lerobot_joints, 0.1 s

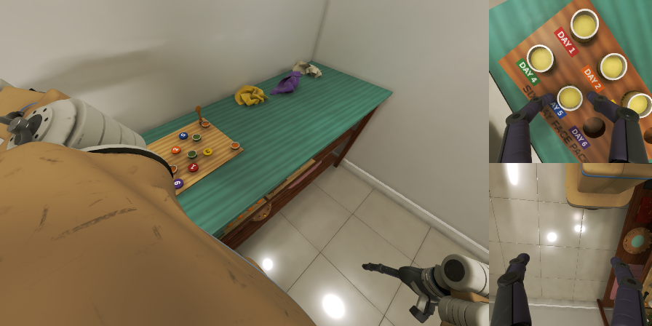R joints 20 -6 -5 83 -16 -103 -67, 407 -199 -23, 0 0 -100, 0 100 0, 126, tips 0 -74 146, 0 74 147. L joints 115 106 83 53 60 4 -4, -298 686 50, -20 9 -98, 40 91 0, 51, tips 0 34 146, 0 -34 147. Torso joints 533. Base. Head 48 51. Camera 66 60 597, 42 47 -78, 74 -67 0
{"right_j1.pos": 19.9, "right_j2.pos": -5.6, "right_j3.pos": -4.9, "right_j4.pos": 82.7, "right_j5.pos": -16.4, "right_j6.pos": -102.8, "right_j7.pos": -67.5, "right_grip.pos": 100, "right_thumb_x.pos": 0.0, "right_thumb_y.pos": -74.4, "right_thumb_z.pos": 146.1, "right_index_x.pos": 0.0, "right_index_y.pos": 73.6, "right_index_z.pos": 146.7, "left_j1.pos": 115.0, "left_j2.pos": 105.7, "left_j3.pos": 83.2, "left_j4.pos": 52.9, "left_j5.pos": 60.3, "left_j6.pos": 4.0, "left_j7.pos": -3.6, "left_grip.pos": 41, "left_thumb_x.pos": 0.0, "left_thumb_y.pos": 34.0, "left_thumb_z.pos": 146.2, "left_index_x.pos": 0.0, "left_index_y.pos": -34.0, "left_index_z.pos": 146.6, "t1.pos": 532.9, "forward.pos": 0.0, "left.pos": 0.0, "turn_left.pos": 0.0, "pan.pos": 48.0, "tilt.pos": 51.0}

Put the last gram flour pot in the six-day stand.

{"right_j1.pos": 19.9, "right_j2.pos": -5.6, "right_j3.pos": -4.9, "right_j4.pos": 82.7, "right_j5.pos": -16.4, "right_j6.pos": -102.8, "right_j7.pos": -67.5, "right_grip.pos": 100, "right_thumb_x.pos": 0.0, "right_thumb_y.pos": -74.4, "right_thumb_z.pos": 146.1, "right_index_x.pos": 0.0, "right_index_y.pos": 73.6, "right_index_z.pos": 146.8, "left_j1.pos": 112.5, "left_j2.pos": 102.7, "left_j3.pos": 82.1, "left_j4.pos": 56.6, "left_j5.pos": 63.7, "left_j6.pos": 2.3, "left_j7.pos": -4.8, "left_grip.pos": 48, "left_thumb_x.pos": 0.0, "left_thumb_y.pos": 39.1, "left_thumb_z.pos": 146.1, "left_index_x.pos": 0.0, "left_index_y.pos": -38.3, "left_index_z.pos": 146.5, "t1.pos": 533.0, "forward.pos": 0.0, "left.pos": 0.1, "turn_left.pos": 0.0, "pan.pos": 47.9, "tilt.pos": 51.0}
